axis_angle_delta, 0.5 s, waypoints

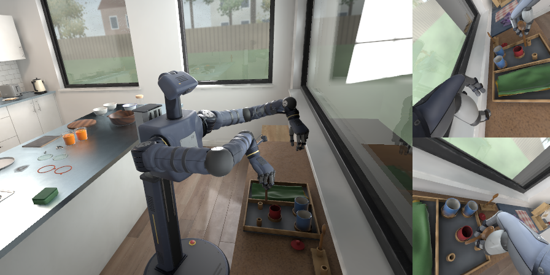R 468 44 160, 1 0 -100, 92 -39 1, 1, tips 14 38 124, 24 55 126, 7 53 124, -10 42 59, -21 41 54. L 521 359 224, 0 0 -100, -70 71 0, 40, tips 15 -20 125, 24 -74 126, 6 -75 126, -10 -41 66, -21 -39 59. Base. Camera 739 -858 768, -49 79 -37, 86 50 -7

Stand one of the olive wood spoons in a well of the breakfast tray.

right position: -3.4 2.8 0.2; rotation: 0.02 0.07 1.00 5.9; gripper: 0.0; thumb: 0.2 0.6 -0.2; index: -0.1 -0.5 -0.2; middle: 0.0 -0.1 0.0; ring: 0.0 0.0 0.0; little: 0.0 0.0 0.0
left position: 0.0 0.0 0.0; gripper: 4.0; thumb: 0.0 0.0 0.0; index: 0.0 0.0 0.0; middle: 0.0 0.0 0.0; ring: 0.0 0.0 0.0; little: 0.0 0.0 0.0
base: 0.0 0.0 0.0
